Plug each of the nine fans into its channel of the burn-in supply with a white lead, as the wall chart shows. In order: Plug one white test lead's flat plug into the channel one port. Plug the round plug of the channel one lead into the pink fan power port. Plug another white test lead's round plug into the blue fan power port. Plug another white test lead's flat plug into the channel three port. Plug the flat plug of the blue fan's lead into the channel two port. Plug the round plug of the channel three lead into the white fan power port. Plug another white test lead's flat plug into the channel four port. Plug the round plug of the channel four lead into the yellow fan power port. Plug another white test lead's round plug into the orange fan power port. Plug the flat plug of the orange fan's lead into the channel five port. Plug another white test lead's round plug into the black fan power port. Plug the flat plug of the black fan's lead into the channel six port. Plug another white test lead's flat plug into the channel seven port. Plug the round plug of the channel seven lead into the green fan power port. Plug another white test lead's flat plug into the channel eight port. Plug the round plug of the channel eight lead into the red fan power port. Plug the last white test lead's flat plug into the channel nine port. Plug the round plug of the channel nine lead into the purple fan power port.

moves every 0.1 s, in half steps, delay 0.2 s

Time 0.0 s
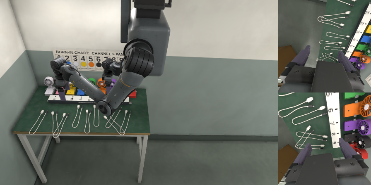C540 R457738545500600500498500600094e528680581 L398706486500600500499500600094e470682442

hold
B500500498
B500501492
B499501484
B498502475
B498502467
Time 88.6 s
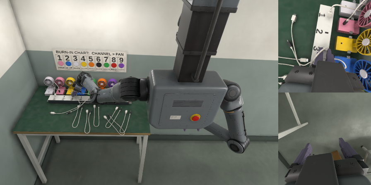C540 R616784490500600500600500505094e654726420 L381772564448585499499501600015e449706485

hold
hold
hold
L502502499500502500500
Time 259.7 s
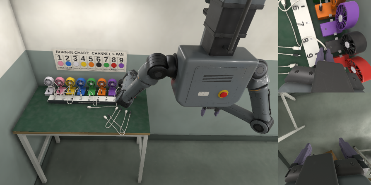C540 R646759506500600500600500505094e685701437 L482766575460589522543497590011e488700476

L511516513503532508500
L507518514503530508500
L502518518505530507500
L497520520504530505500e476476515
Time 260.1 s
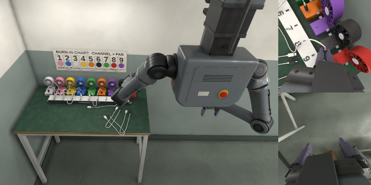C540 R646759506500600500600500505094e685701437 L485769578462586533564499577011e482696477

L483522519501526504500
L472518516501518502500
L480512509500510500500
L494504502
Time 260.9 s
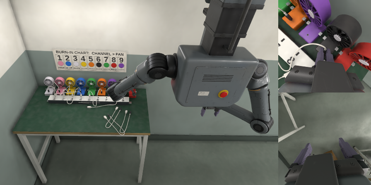C540 R646759506500600500600500505094e685701436 L481775583468584544582501557011e477691480

L502504499
L502504499
hold
hold
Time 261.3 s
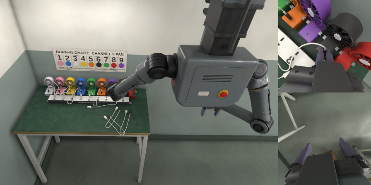C540 R646759506500600500600500505094e685701436 L482776583468584544582501557011e477691480

hold
L497502499
L497506499
L499510498
L500510500
L500510500
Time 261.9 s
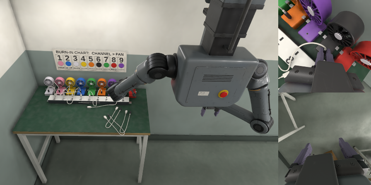C540 R646759506500600500600500505094e685701436 L482777583468584544582501557011e477691480

L498512501500500500500
L500514500
L500516500
L499516498
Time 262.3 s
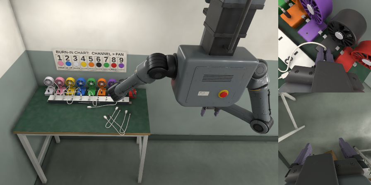C540 R646759506500600500600500505094e685701436 L482778583468583545582501557011e478691480

L499516498
hold
hold
L499510498
L500506500
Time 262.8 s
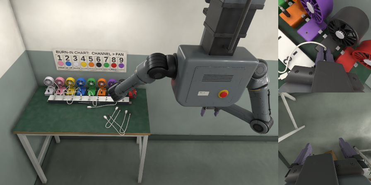C540 R646760506500600500600500505094e685701436 L482779583468583545582501557011e478692480

L500500500
L500496500
hold
hold
L500496500500500500514
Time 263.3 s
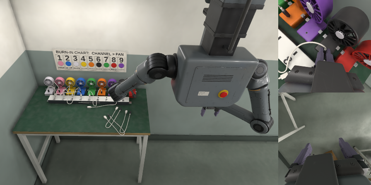C540 R646759506500600500600500505094e685701436 L482779583468584545582501557011e478692481

hold
hold
hold
hold
hold
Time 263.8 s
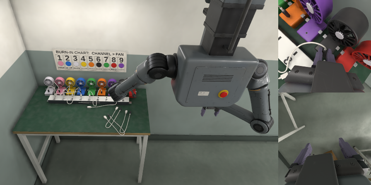C540 R646759506500600500600500505094e685701437 L482778583468584545582501557024e478692481

hold
hold
L504476494500500500503
L509448490
L512422485
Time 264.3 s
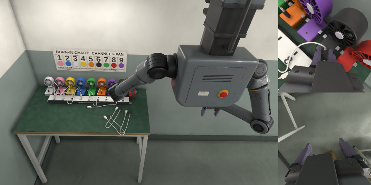C540 R646759506500600500600500505094e685701436 L482778583468584544582501557025e478692480

L513410483e475488473
L508426480499502503500
L503454480496506506500
L496478478491512510500
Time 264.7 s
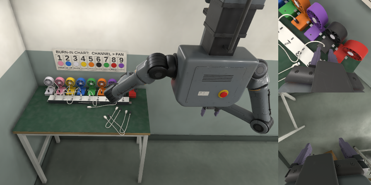C540 R646759506500600500600500505094e685701436 L485762580468584545582501557028e473689475

L489492476486518515500
L480496473483520519500
L472496474483522519500
L465498474483522517500
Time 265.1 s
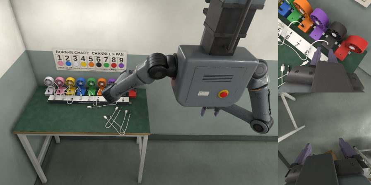C540 R646759506500600500600500505094e685701436 L483756574465584542587513547028e470688472

L463498473483522517500
L461498473483522519500
L457498473483522519500
L455498475484520516500
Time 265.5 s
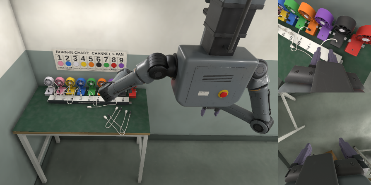C540 R646759506500600500600500505094e685701436 L475755568460584537591530529028e466684471

L457500475484520516500
L459500479483522519500
L459498480483522519500
L462498482483520517500
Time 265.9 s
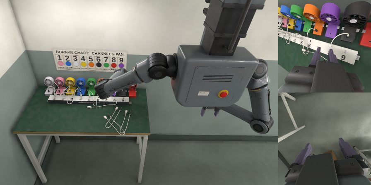C540 R646759506500600500600500505094e685701436 L466754562455582534589545509028e461678469

L466500480482520515500
L467502480479520514500
L466502480479520514500
L465502485479520514500
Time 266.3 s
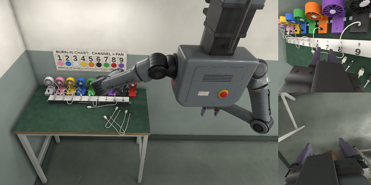C540 R646759506500600500600500505094e685701436 L457754557450581531582556487028e457672469

L464504483479520514500
L467504484479520514500
L467506484479520514500
L466506487479520514500
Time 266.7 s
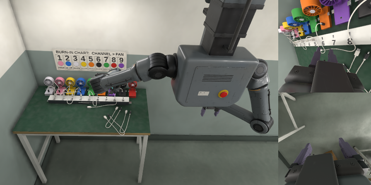C540 R646759506500600500600500505094e685701436 L450755554446580526573560468028e455669469

L466506487479520514500
L468506488479520514500
L469506490477522514500
L469506490477520514500
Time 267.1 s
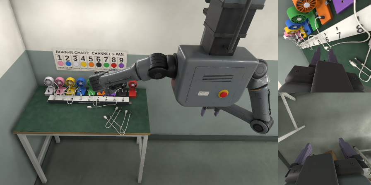C540 R646759506500600500600500505094e685701436 L442756551441578522558560445028e454666470

L469506492479518514500
L471510491477518512500
L471510491474516511500
L474512492474514511500
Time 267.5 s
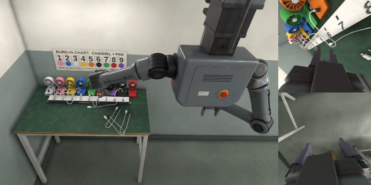C540 R646759506500600500600500505094e685701436 L436757549437575519544555429028e453665471

L475514494474516511500
L476518493474516511500
L475518494474514511500
L475520496474516511500
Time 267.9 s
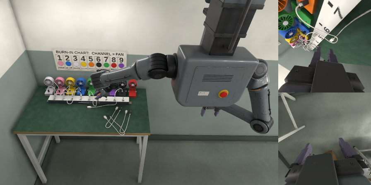C540 R646759506500600500600500505094e685701436 L429761547432572512528541413028e455666475

L475524496474516511500
L472528493474516511500
L472532493474516511500
L471540491474516509500
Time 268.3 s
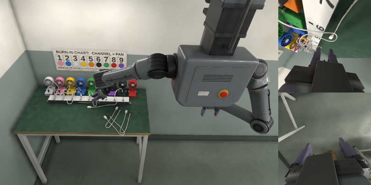C540 R646759506500600500600500505094e685701436 L424765546427568506516526405028e458668480

L474546492475516507500
L478544493480512505500
L483534493486508503500
L492518494492506501500
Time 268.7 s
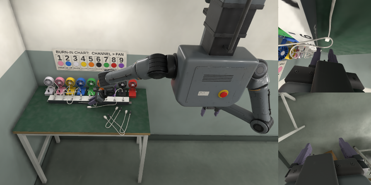C540 R646759506500600500600500505094e685701436 L417774544423564502503507400028e463673486

L497506499498502501500
hold
hold
hold
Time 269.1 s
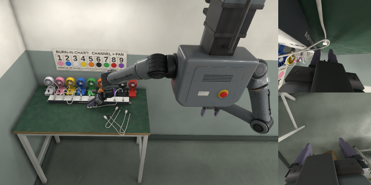C540 R646759506500600500600500505094e685701436 L415779543422563501498500400028e466675488

hold
L498510501500498500496
L499522503500494500500
L501526504499492498500
L501524502499494498506
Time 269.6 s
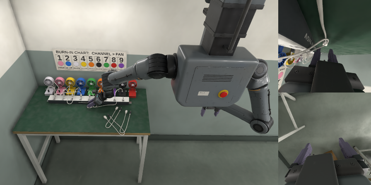C540 R646759506500600500600500505094e685701436 L414780543422563501499500400028e467676489

L498514501
hold
hold
hold
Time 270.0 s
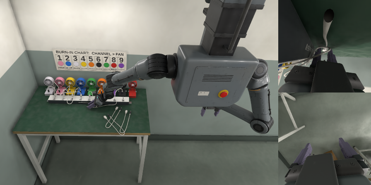C540 R646759506500600500600500505094e685701436 L414784544423563497504500400024e473680493

hold
hold
L500500500500498500476
hold
L500500500500500500500
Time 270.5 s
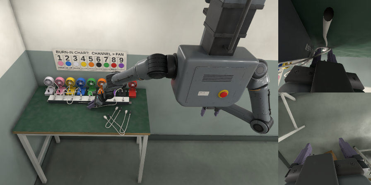C540 R646759506500600500600500505094e685701436 L414784544423563497504500400024e473680493

hold
hold
hold
hold
